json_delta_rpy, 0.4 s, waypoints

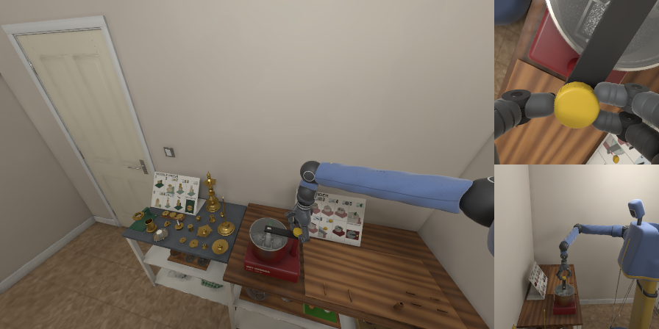R 738 -22 1063, -1 1 -100, 87 49 0, 34, tips 0 -30 159, 15 26 160, -15 26 160. Base. Camera 144 25 1769, 82 30 -50, 34 -94 0

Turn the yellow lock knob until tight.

{"arm": {"position": {"x": 0.6, "y": 0.9, "z": -0.1}, "rotation": {"roll": -0.5, "pitch": -0.3, "yaw": -17.3}, "grip": 0.12, "thumb": {"thumb_x": 0.0, "thumb_y": 15.6, "thumb_z": -6.8}, "index": {"index_x": 0.0, "index_y": -12.8, "index_z": -5.6}, "middle": {"middle_x": 0.0, "middle_y": -12.1, "middle_z": -5.5}}}
